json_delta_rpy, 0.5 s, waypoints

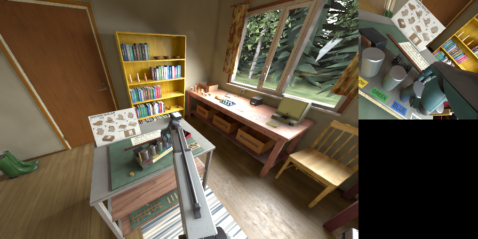R 712 -292 128, 1 -1 -100, 100 8 1, 31, tips 15 22 121, 23 67 123, 5 68 123, -8 29 64, -17 31 57. Base. Camera 21 115 798, 67 -54 -51, -63 -78 0

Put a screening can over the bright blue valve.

{"arm": {"position": {"x": -0.5, "y": -0.7, "z": 3.0}, "rotation": {"roll": 0.3, "pitch": 0.7, "yaw": 0.1}, "grip": 0.18, "thumb": {"thumb_x": 5.2, "thumb_y": 40.5, "thumb_z": -17.7}, "index": {"index_x": -2.5, "index_y": -22.5, "index_z": -6.9}, "middle": {"middle_x": -0.7, "middle_y": -21.5, "middle_z": -9.4}, "ring": {"ring_x": -0.3, "ring_y": -0.8, "ring_z": -0.2}, "little": {"little_x": 0.1, "little_y": 0.0, "little_z": 0.4}}, "base": {"forward": 0.0, "left": 0.7, "turn_left": 0.0}}
